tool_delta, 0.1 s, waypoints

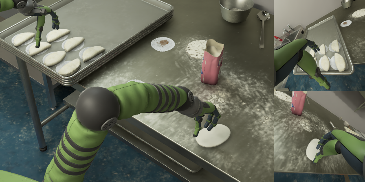R 195 1139 1062, 3 100 2, 83 -4 56, 37, tips 15 16 146, 23 68 143, 6 68 143. L -378 991 1442, 0 100 0, -37 0 -93, 118, tips 15 27 141, 23 -110 144, 6 -110 144. Camera 1207, -2 67 74, 100 3 0

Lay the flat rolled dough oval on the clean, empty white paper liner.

R497500524500500502505t500497499i500502500m500500500 L501500499500500500500
